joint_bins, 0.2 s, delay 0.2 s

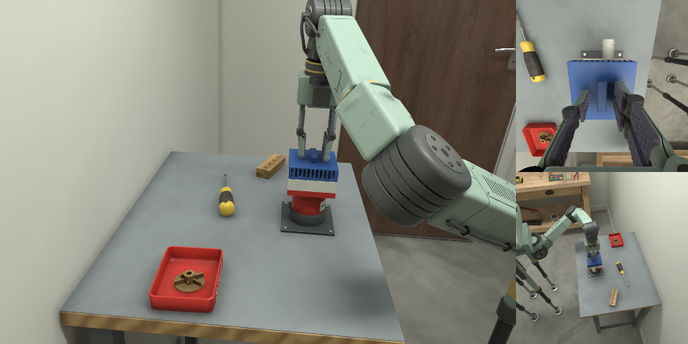R joints -23 112 62 100 61 112 11, 582 -229 165, 0 0 -100, -99 16 0, 34. Torso joints 492. Base. Camera 774 525 473, -10 -90 -43, -100 9 4

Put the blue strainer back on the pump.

129 132 125 122 125 132 129 73 128 128 128 128
